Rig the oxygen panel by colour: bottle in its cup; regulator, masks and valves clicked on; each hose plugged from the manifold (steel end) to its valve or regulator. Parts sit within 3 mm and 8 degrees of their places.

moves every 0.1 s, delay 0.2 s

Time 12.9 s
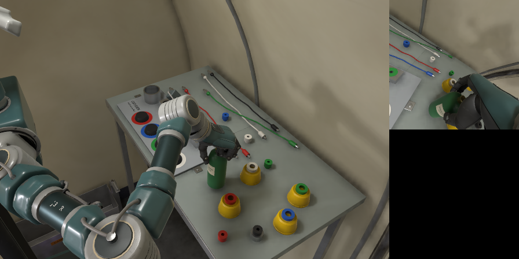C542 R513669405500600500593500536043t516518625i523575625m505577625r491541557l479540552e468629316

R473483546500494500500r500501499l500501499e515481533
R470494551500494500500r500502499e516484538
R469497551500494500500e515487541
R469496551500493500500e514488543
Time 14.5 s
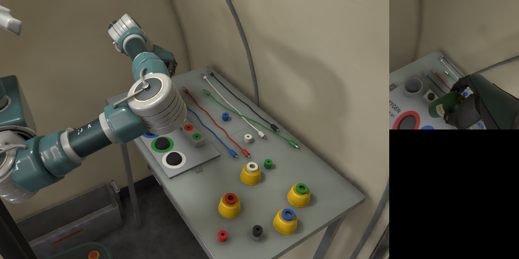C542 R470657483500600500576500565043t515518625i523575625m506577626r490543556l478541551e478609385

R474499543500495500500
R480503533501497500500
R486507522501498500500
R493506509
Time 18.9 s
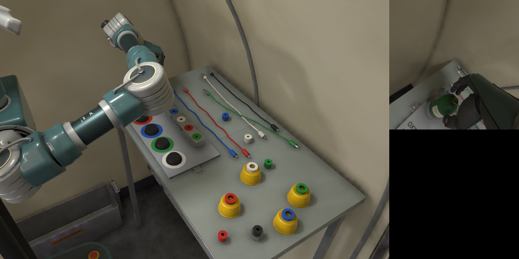C542 R461665506500600499570501572057t515511625i524581626m506584626r490542557l478541552e471618410

R527504451500505501500r500500504
R529509448500506500500t500501500r500500502l500500502
R528508449500506500500r500500502
R528508449500505500500r500500502
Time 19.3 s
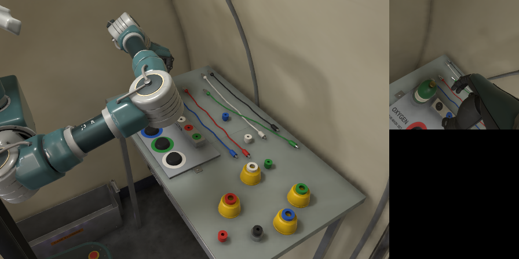C542 R470661489500600499574500568063t515507625i524585625m507586626r490542563l478540556e477615396

R528509449500505500500r500500502l501500502
R528509449500506500500r500499501
R528508450499506500500r500499501
R528508450499506500500l500499501
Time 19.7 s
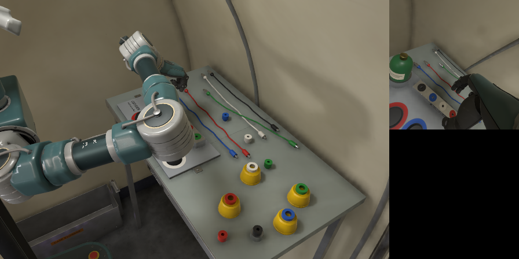C542 R481665468500600500579500562063t515508625i524585625m507586626r490541565l479540558e483617374

R528509450499505500500
R528509450500505500500
R528508450500506499500
R528508450500506499500
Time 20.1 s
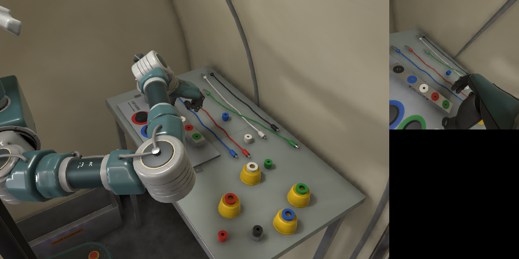C542 R493668447500600500583500555063t515508625i524585625m507586626r490540566l478539560e483622353

R527508450499506500500e485511454
R528508450499505500500e482510455
R528508451500505500500e480510458
R528508450500506500500
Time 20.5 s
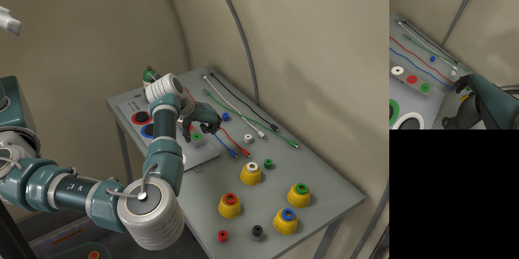C542 R504672426500600500588500548063t515508625i524585625m507586626r490540566l478539560e478627333

R528508450500506500500
R528508450500506500500
R528508450500506500500
R528508450500506500500
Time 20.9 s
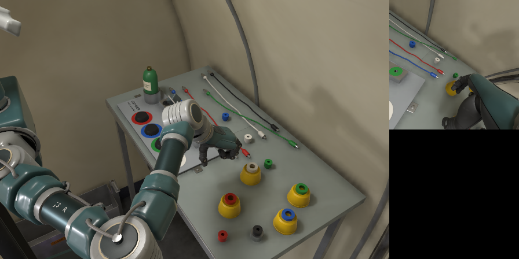C542 R516675405500600500591500542063t515508625i524585625m507586626r490540566l478539560e470632317

R528508450499505499500
R528508450499505499500
R527508452500505500500
R525508455500505500500
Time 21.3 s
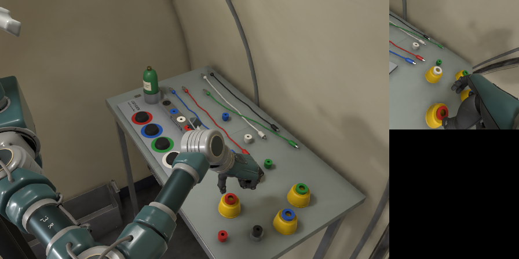C542 R527679384500600500594500535063t515508625i524585625m507586626r490540566l478539560e461636306

R520510463500504500500
R514512474500503499500
R508511486
hold
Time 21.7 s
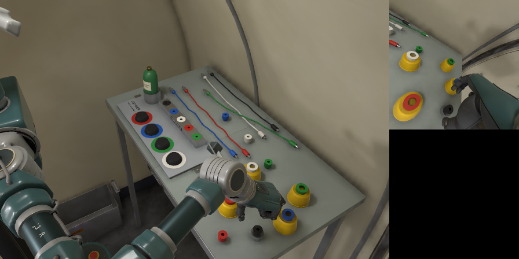C542 R537683367500600501596500529063t515508625i524585625m507586626r490540566l478539560e455639301

R500500499
R498499500
hold
hold
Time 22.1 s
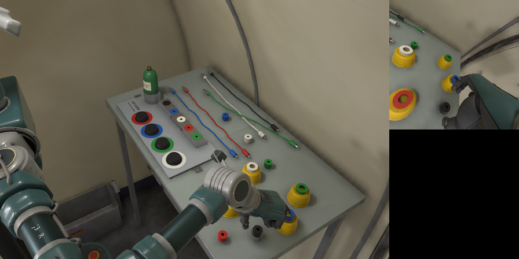C542 R538685364500600501596500528063t515508625i524585625m507586626r490540566l478539560e454639300

hold
R499499502
R498499503
R498499502
hold
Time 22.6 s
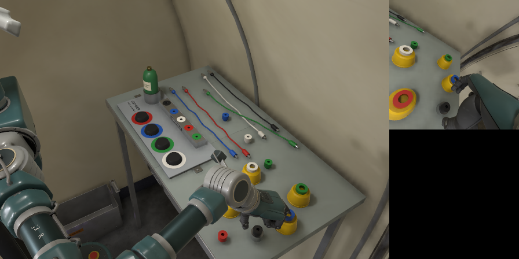C542 R538685365500600501596500528063t515508625i524585625m507586626r490540566l478539560e454640300

hold
R497507499t500505500i500495500m500494500
R495515497t500510500i500489500m500489500
R495519497t500511500i500488500m500488500
R497515499t500511500i500490500m500494500e499500500
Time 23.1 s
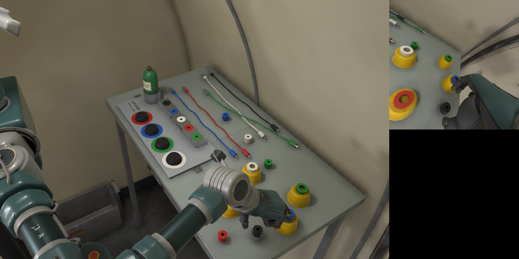C542 R538686365500600501596499528061t515509625i524585625m507585626r490540566l478539560e454640300

R498509501t500503500m500495500e500499501
Rt500503500e499499500
Rt500502499i500497499m500496499
Rt501511498i499494499m500494498r500500498l501501498
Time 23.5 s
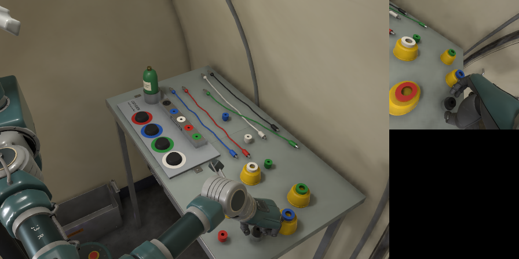C542 R537693364500600500596500528037t515521625i524572626m507574626r490540566l478539560e453640299

Rt500502500i500499500m500499500r500499500l501500500
Rt500503501i500496501m500495501
Rt500505501m500491501r500500501l500500501
Rt500509500i500495500m500495500
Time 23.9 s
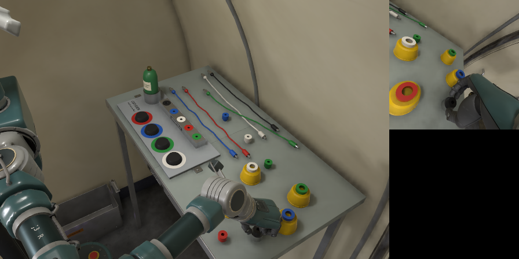C542 R537693364500600501596499528026t515527624i523567625m507568624r490540565l479539559e453640299

Rt500506500i500494500m500499500
Rt500502499i500498499m500498499
Rt500505498i500497499m499493498r500500499l500500499
Rt500507497i499497498m499492497r500500497l500500497
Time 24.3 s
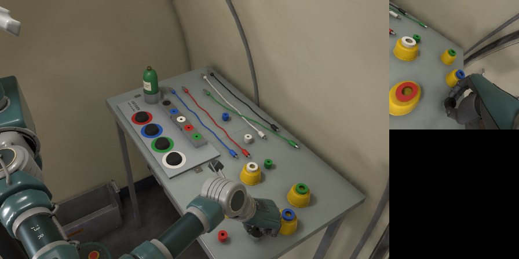C542 R537693364500600501596499528019t515530625i524563626m507565626r490540566l479539559e453640299

Rt500506498i500498499m500495498l501500497
Rr500500497
Rt500507499i500498500m500496499r500500497l501501498
Rt500508498m500495498l500500498
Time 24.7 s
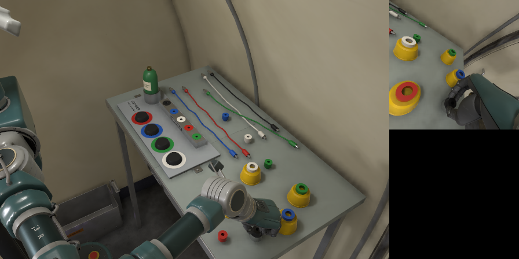C542 R537693364500600500596500528017t515530624i523562625m506562625r490540564l479539557e453640299

Rr500500497l500500498
Rr500500497l500500498
R499497501l500501498
R499487501
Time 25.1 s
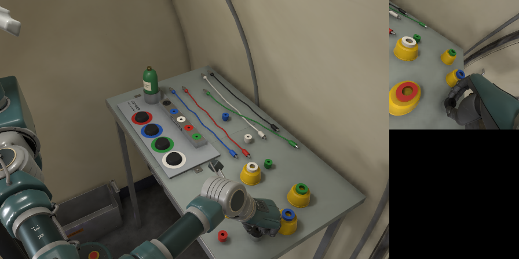C542 R537693364500600500596499528017t515531624i524562625m506563626r490540561l479539555e453640299

R498474502i499497499r500501498l500501498
R493461509
R487457519500499500500l500501499
R479465534499497500500t500509498m499494498r499501499l500501499
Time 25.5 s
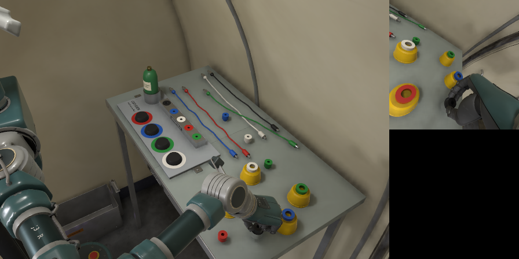C542 R537688364500600501596500528017t515531624i524562625m507563625r490540558l479540553e453640299

R473478545499496500500t500510497i500496499m499493497
R470487551500495500500t500511497r500501499e515490514
R470489551500495500500r500502499
R469489551500495500500
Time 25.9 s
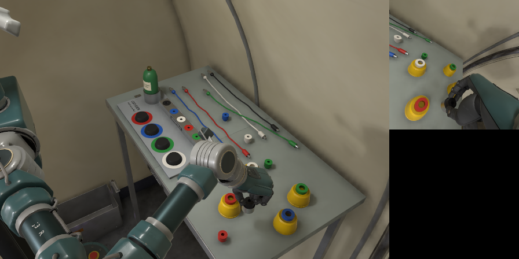C542 R530675376500600500595500531016t515531624i523562625m506562625r490541557l478542551e457637303

R469490551500495500500
R469490551500495500500
R469489551500496500500e521486530
R469489552501496501500e521485534
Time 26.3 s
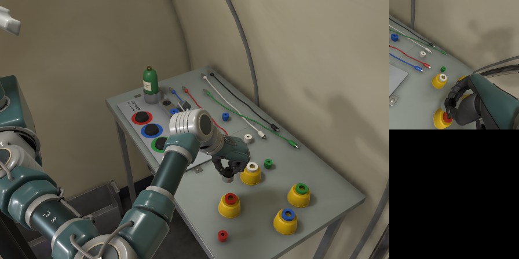C542 R519671397501600500593499538016t515531624i524561625m506562625r490543556l478542551e465633311

R469489551501495501500e519483537
R469489551500495500500e519485540
R469489551500495500500e517485542
R469489552500495500500
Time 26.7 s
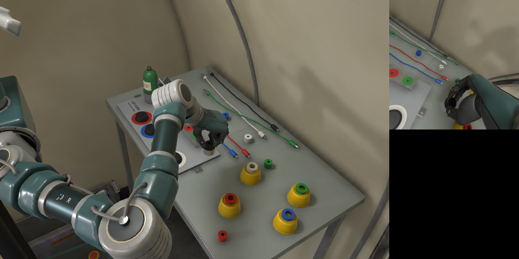C542 R507667418500600501590500543016t515531624i524561625m506562625r490543556l478542551e474627325

R469489551500495500500
R469489551501495500500
R469489551501495500500
R470489551501495500500
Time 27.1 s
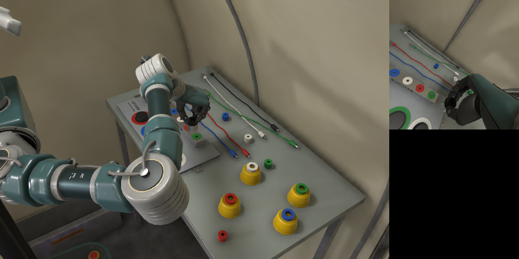C542 R496662439500600500587500549016t515531624i524561625m506562625r490543556l478542551e480620344

R469489551500495500500
R469490551500496500500
R469489551500496500500
R469489551500495500500
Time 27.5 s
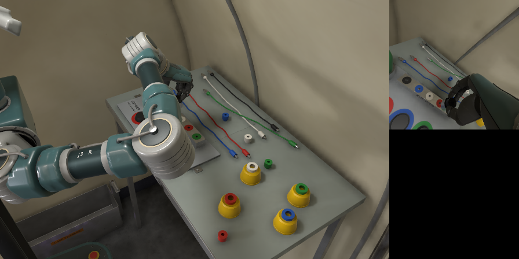C542 R484658460500600500583500555016t515531624i524561625m506562625r490543556l478542551e482615365

R469489551500495500500
R469490551501495500500
R469490550501496500500
R471491547501496500500
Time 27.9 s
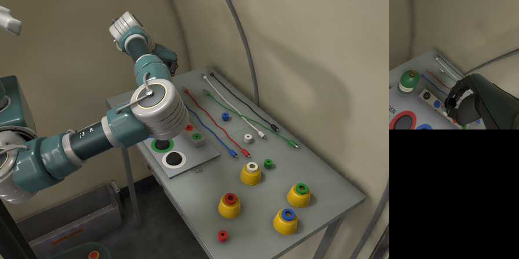C542 R473654480500600500580501560016t515531624i524561625m506562625r490543556l478542551e479611386

R474493543500496500500
R480499533
R486504523501498499500
R493505511
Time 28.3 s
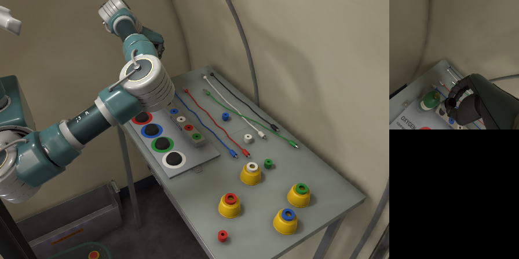C542 R462651500499600500576501565016t515531624i524561625m506562625r490543556l478542551e470610405

R497502503
hold
hold
hold
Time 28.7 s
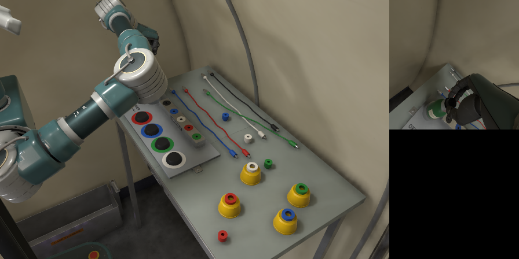C542 R458652506500600501575500566016t515531624i524561625m506562625r490543556l478542551e467610411

hold
R500500498
Rt499511497i498496499m501493498
hold
hold
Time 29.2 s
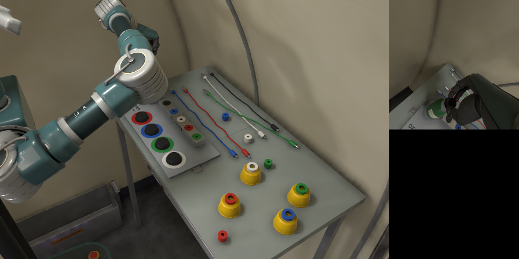C542 R458652506500600501575499566016t515531624i524561625m506562625r490543556l478542551e467610410

hold
R501501500500500499500
R503504501500500498500
R504505501
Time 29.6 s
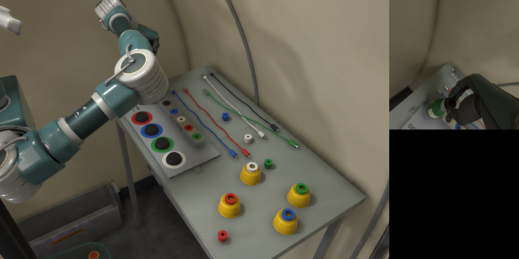C542 R458652506500600501575499566016t514531624i523561625m507563626r490543556l478542551e468610410

R503505500
R501504499
R499504499
R499504500
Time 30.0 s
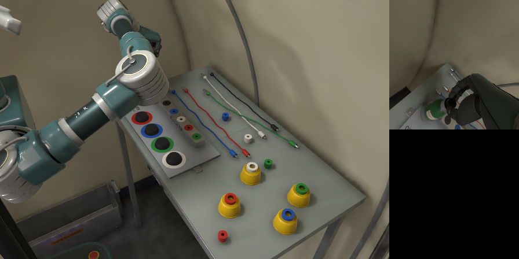C542 R460654506502600501575498566016t514531624i523561625m507563626r490543556l478542551e468611410

R499503500
hold
hold
hold
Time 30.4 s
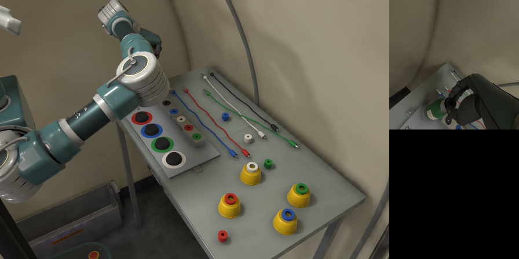C542 R460656506502600501575498566016t514531624i523561625m507563626r490543556l478542551e468612410

R498506499t501512497
R498512499501500500500m499491497
R499516499m499491496
R499519499500500500500
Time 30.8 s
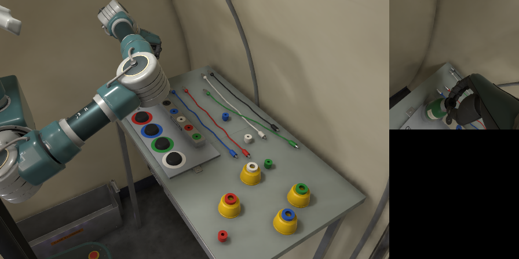C542 R460657506502600501575498566016t515531624i523561625m507563626r490543556l478542551e468612410

R499517499
Rt501512497i500495498m500493498
R499510499
R499504499
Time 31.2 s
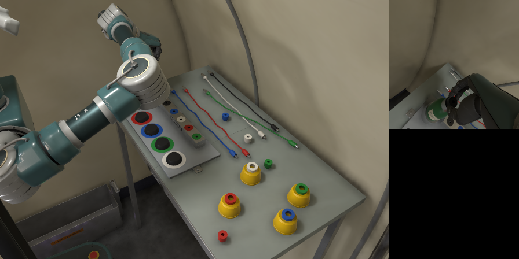C542 R460658506503600503575496566015t515532624i523562625m506562624r490543556l478542551e469613410

R499499499499501500500
R499496499
R498495499
hold
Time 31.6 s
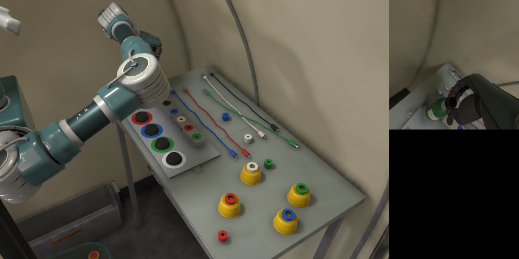C542 R460658506503600502575497566016t515531624i524562625m507562625r490543556l478542551e469613410

hold
R499497499
hold
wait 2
R499499500t500506498i499498499m500496498
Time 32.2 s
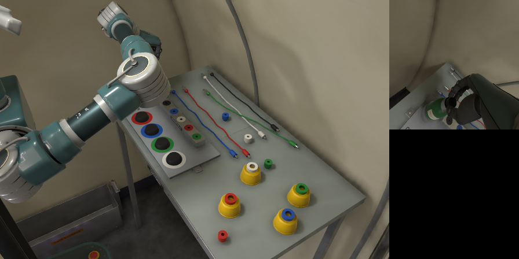C542 R460657506503600502575497566016t515531624i524562625m507562625r490543556l478542551e469612410

Rt499500500i500499500m500499500
Rt500499500i500501500m500501500
R499496498t500499500i500502500m500502500
R502489493t500498500i500503500m500503500
R506484486t500497500i500503500m500503500
R514490471500502500500t500492500i500509500m500508500r500498504l500499503
R521502457499504500500t500490500i500510501m500509500r500499503
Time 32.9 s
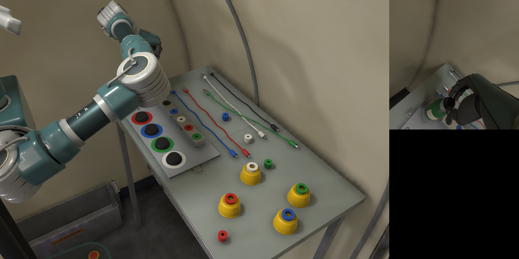C542 R461656506503600502575497566020t515529624i524564625m507565626r490543556l478542551e469611409

R526510448499505501500r500498507l501498506
R527511447500504501500t500496500r500500504l500499503
R527511447500504500500r500500504l500500503
R526510448499505500500r500500502l500500502
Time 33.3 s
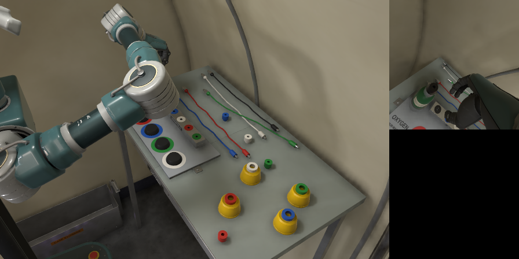C542 R468655490502600502578497562039t515520625i524574626m507574626r490542560l478540554e475611395

R525510448499505500500r500500502
R526511448499505500500r500500502
R526511448499504500500r500500502l501500501
R526511449499504500500r500499501e501512445
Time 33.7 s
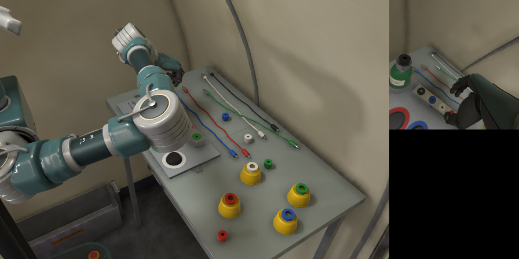C542 R479659469502600502582497557041t515519625i524575626m507575626r490541564l478540558e482614374

R526510449500504500500r500499501e496510445
R526510449500505500500l500499501
R526510448499505501500
R526510449499505501500
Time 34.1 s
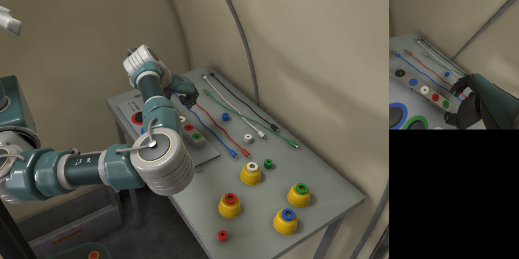C542 R490664447502600502585498552041t515519625i524575626m507575626r490541566l479540559e482619351

R526510449499505500500
R525511449499504500500
R526511449499504500500
R526510449500505500500
